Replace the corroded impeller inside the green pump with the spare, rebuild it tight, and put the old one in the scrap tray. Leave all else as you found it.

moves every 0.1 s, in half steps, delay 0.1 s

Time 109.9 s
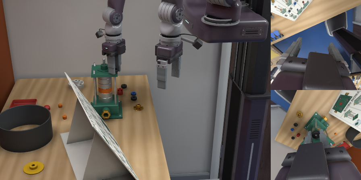C526 R479667628501600500459501409027e503545643 L528641549500600500550500587094e536515556

R497498500499400502500
R497498500499416502510
R497498500499488502500
R497498500499566502500
R502500501500604500500
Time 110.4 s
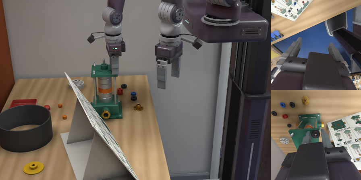C526 R478667628500600500507500400037e503545643 L527641549500600500550500587094e536515556

R503498503500612500500
R503498503500612500500
R503498503500612500500
R503498503500612500500
R502498501500612500500
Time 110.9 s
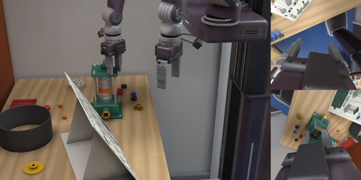C526 R479667628500600500418500442037e503545643 L528641549500600500550500587094e536515556

R502498501500610500500
R502498501500612500500
R502498504500610500500
R502500504498610499500
R502500501497612500500
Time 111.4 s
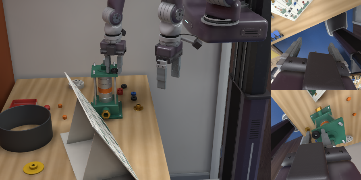C526 R478667628500600500408500540037e503545643 L528641549500600500550500587094e536515556

R502498501500610500500
R502498501500610500500
R502498501500610500500
R503498503500610500500
R503498503500612500500
